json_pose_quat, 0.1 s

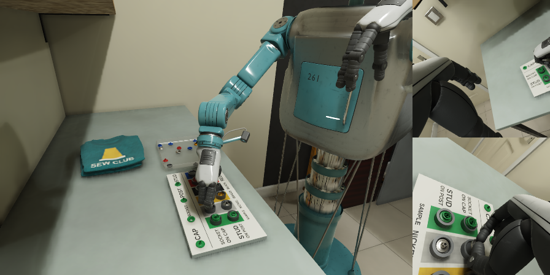R 584 29 32, 2 2 -100, 73 68 4, 0, tips 18 36 107, 20 52 108, 7 44 68. L 398 222 350, 0 0 -100, -100 0 0, 96, tips 15 12 123, 21 -106 124, 4 -106 125. Base. Camera 866 431 429, -51 -76 -41, -83 56 0
{"right": {"position": [0.584, 0.029, 0.032], "rotation": [0.007, 0.397, 0.918, 0.016], "gripper": 0.000, "thumb": [0.018, 0.036, 0.107], "index": [0.020, 0.052, 0.108], "middle": [0.007, 0.044, 0.068]}, "left": {"position": [0.398, 0.222, 0.350], "rotation": [0.000, -0.707, 0.707, 0.000], "gripper": 0.096, "thumb": [0.015, 0.012, 0.123], "index": [0.021, -0.106, 0.124], "middle": [0.004, -0.106, 0.125]}, "base": [0.000, 0.000, 0.000]}

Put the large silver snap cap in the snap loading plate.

{"right": {"position": [0.585, 0.029, 0.031], "rotation": [0.006, 0.395, 0.919, 0.016], "thumb": [0.018, 0.039, 0.106], "index": [0.020, 0.049, 0.106], "middle": [0.006, 0.044, 0.068]}, "left": {"position": [0.398, 0.222, 0.349]}}
